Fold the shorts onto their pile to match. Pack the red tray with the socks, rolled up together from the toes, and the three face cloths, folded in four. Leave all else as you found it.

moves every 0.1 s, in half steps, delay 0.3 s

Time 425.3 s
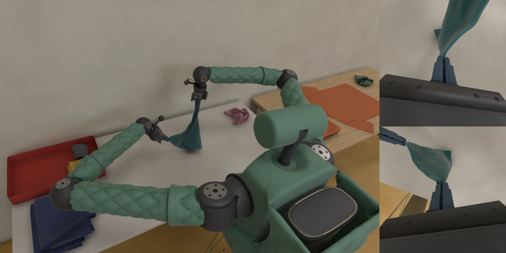C540 R531704529500600500534500594003e655659553 L493749512558575533549500413002e410699378

R520516489500466500500 L493460468485502526500
R520516489500468500500 L495460468485500524500
R518516488500468500500 L497458468485500524500e501458524
R518516488500468500500 L497456470485500524500
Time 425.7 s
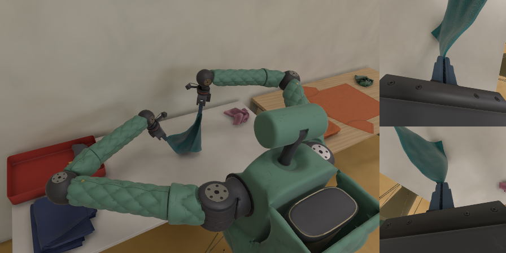C540 R536707527500600500511500599003e659661553 L490741505544586525549500413002e409690379

R516516488500470500500 L499456472487500524500
R514516486500470500500e502516502 L499458472487502522500
R512516486500472500500e502514502 L501462474487502522500
R510516488500474500500e500516502 L503464478487500520500
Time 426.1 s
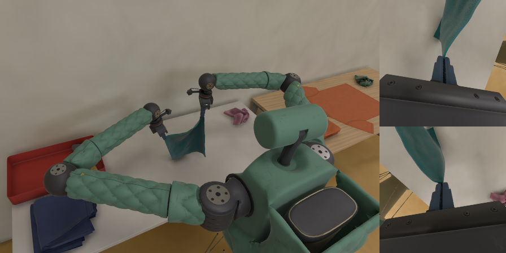C540 R539711525500600500488500599003e662665553 L488733499528595516549500413002e409681381

R510516488500474500500e500516502 L503466478489500520500
R510512490500476500500 L503466480490500518500
R510510490500478500500 L502468482490500516500
R508510490500482500500 L502472484492500514500
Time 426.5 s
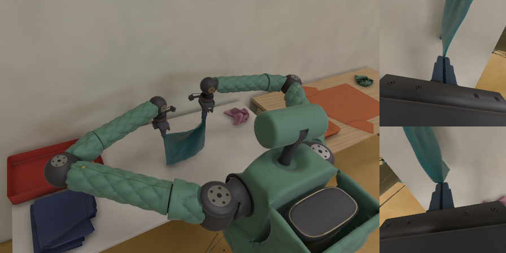C540 R541715522500600500468500595003e663667553 L488725493513599508549500413002e410673385

R506506494500490500500 L502482490496500508500
L502490494498500504500
L502496498
hold
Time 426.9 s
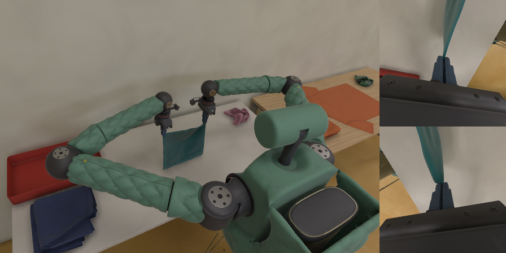C540 R543718521501600500453500588003e664669554 L487720490502600501549500413002e411668388

hold
hold
hold
hold
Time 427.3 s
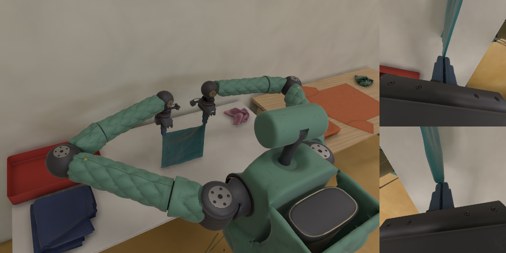C540 R543719520501600500452500588003e664669554 L487719489500600500549500413002e411667389

hold
hold
hold
hold
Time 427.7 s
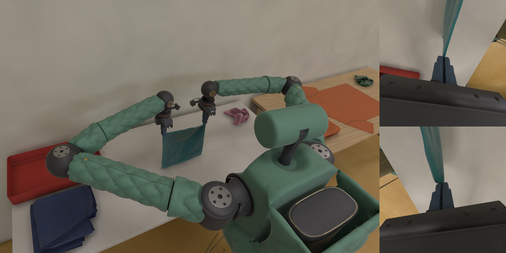C540 R543719520501600500452500588003e664669554 L487719489500600500549500413002e411667389

hold
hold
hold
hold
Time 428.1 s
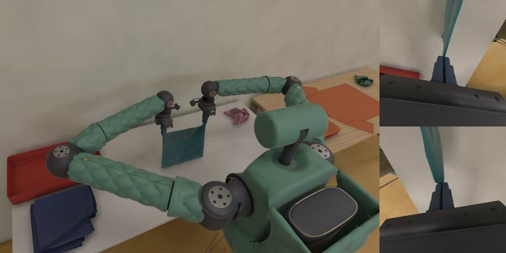C540 R543719520501600500452500588003e664669554 L487719489500600500549500413002e411667389

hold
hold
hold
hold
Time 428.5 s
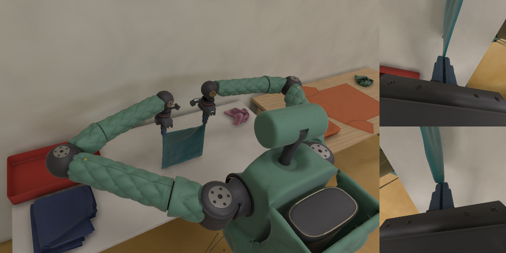C540 R543719520501600500452500588003e664669554 L487719489500600500549500413002e411667389

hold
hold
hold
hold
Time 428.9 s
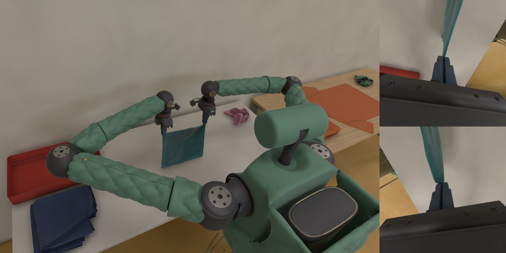C540 R543719520501600500452500588003e664669554 L487719489500600500549500413002e411667389

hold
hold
R502512502 L500504500
R500526506 L498510504
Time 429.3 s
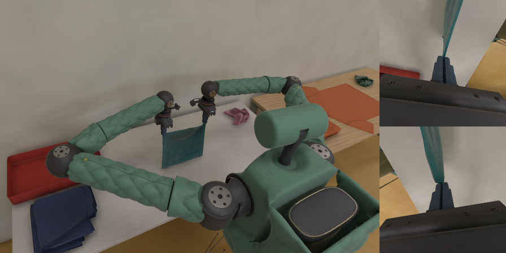C540 R543719520501600500452500588003e664669554 L487719489500600500549500413002e411667389

R500532510 L496514508
R496528512 L494514512
R494522518 L490514516
R489518524 L487514522
R485514530 L485512530
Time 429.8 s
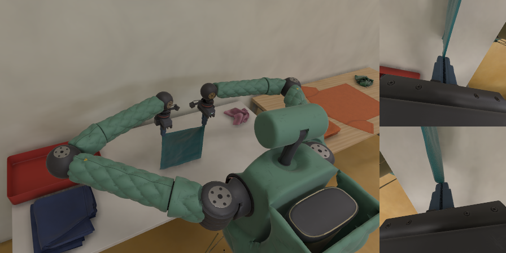C540 R542723522501600500452500588003e664672554 L486721490500600500549500413002e411668389

R481514536e482508502 L483514536
R481514540 L481514540e505508528
R479514541 L479518541e507506532
R479520541500498502500 L479520543e509508536
